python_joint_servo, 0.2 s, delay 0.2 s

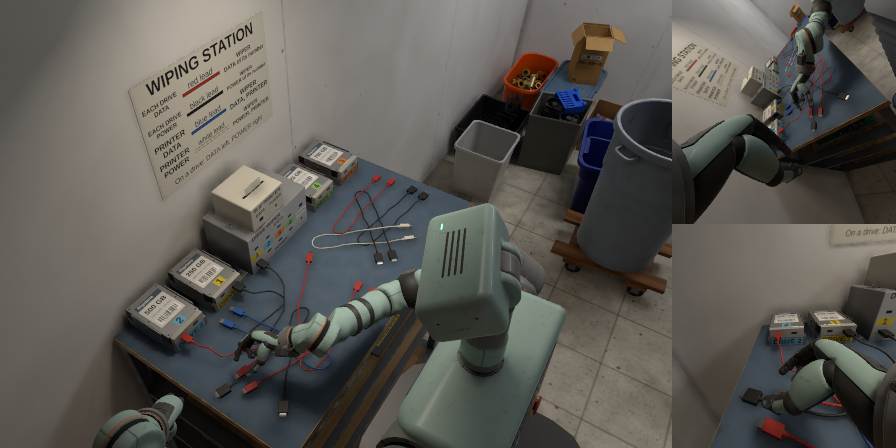R joints 42 17 -55 107 22 -83 137, 476 83 65, 26 70 -67, 94 -35 0, 21, tips 13 16 105, 13 62 106, 5 36 62. L joints 31 60 10 117 130 -120 13, 417 308 233, 15 8 -99, -42 91 0, 7, tips 13 -25 105, 13 -54 105, 5 -37 62. Torso joints 290. Base. Camera -32 483 1132, 38 -58 -71, -84 -55 0
right.servo_j([0.738, 0.299, -0.953, 1.863, 0.392, -1.452, 2.397])
right.gripper.move(0.021)
right.move_thumb(0.013, 0.016, 0.105)
right.move_index(0.013, 0.062, 0.106)
right.move_middle(0.005, 0.036, 0.062)
left.servo_j([0.544, 1.047, 0.177, 2.042, 2.268, -2.086, 0.228])
left.gripper.move(0.007)
left.move_thumb(0.013, -0.025, 0.105)
left.move_index(0.013, -0.054, 0.105)
left.move_middle(0.005, -0.037, 0.062)
torso.move(0.290)
base.move(0.000, 0.000, 0.000)

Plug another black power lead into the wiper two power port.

right.servo_j([0.718, 0.323, -0.961, 1.866, 0.371, -1.421, 2.395])
right.move_middle(0.005, 0.037, 0.062)
left.servo_j([0.543, 1.048, 0.178, 2.041, 2.269, -2.086, 0.227])
left.move_middle(0.005, -0.037, 0.063)
